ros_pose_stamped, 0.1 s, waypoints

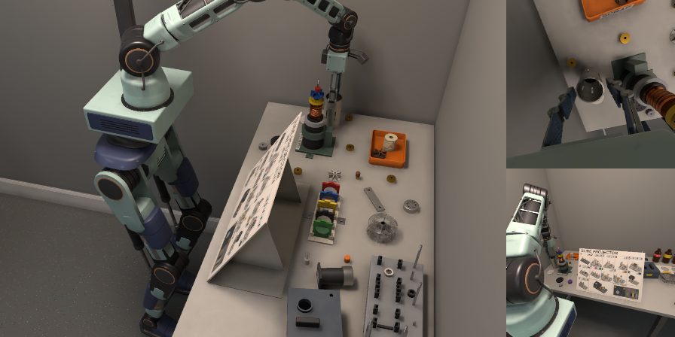R 512 362 117, 0 1 -100, 5 -100 -1, 71. Base. Camera 697 -1123 1109, -22 71 -66, 95 30 0
pose: {position: {x: 0.5120, y: 0.3622, z: 0.1167}, orientation: {x: -1.000, y: -0.023, z: -0.002, w: 0.004}}
gripper: {position: 0.0714}
base: {forward: 0.0000, left: 0.0000, turn_left: 0.000}

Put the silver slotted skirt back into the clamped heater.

pose: {position: {x: 0.5122, y: 0.3629, z: 0.1176}, orientation: {x: -1.000, y: -0.027, z: -0.002, w: 0.005}}
gripper: {position: 0.0314}
base: {forward: -0.0005, left: 0.0005, turn_left: 0.000}
